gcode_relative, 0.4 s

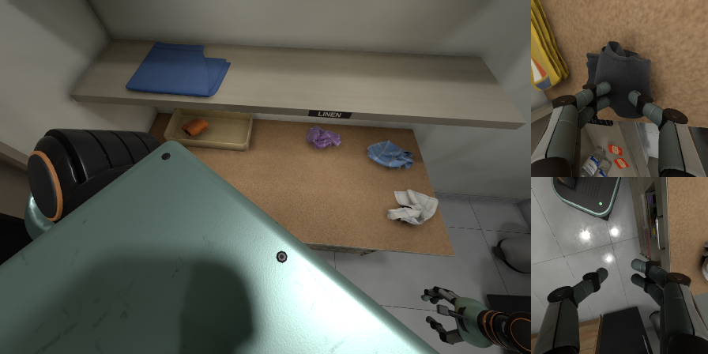R 340 -343 988, 4 10 -99, 91 41 7, 32, tips 0 -25 145, 12 24 147, -12 24 146. L 146 415 863, -11 44 -89, 19 -87 -46, 25, tips 0 21 146, 12 -20 147, -12 -21 146. Base. Head 40 62. Camera 100 41 1633, 36 30 -88, 64 -77 0

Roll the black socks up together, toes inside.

T1 G91 G1 X0.1 Y-0.5 Z-0.2 A0.0 B0.0 C0.0 S32.3
T2 G91 G1 X-0.1 Y-1.0 Z-10.4 A0.0 B0.0 C0.0 S26.3
T2 M100 (thumb) 0.0 1.3 0.2
